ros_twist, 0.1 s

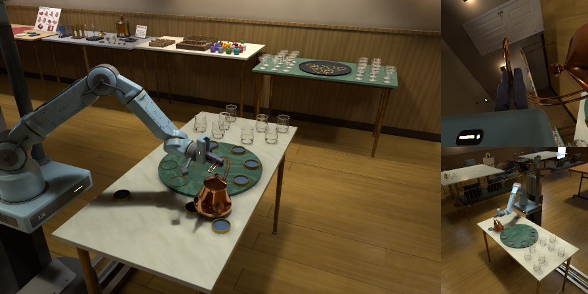R 736 252 212, 98 -17 -13, -11 14 -98, 6. Base. Camera 1135 -706 827, -34 82 -47, 92 38 0

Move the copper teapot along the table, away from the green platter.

twist: {linear: {x: -0.062, y: 0.010, z: 0.031}, angular: {x: -0.09, y: -0.29, z: 0.00}}
gripper: {position: 0.000}
cmd_vel: {linear: {x: 0.000, y: 0.000}, angular: {z: 0.00}}
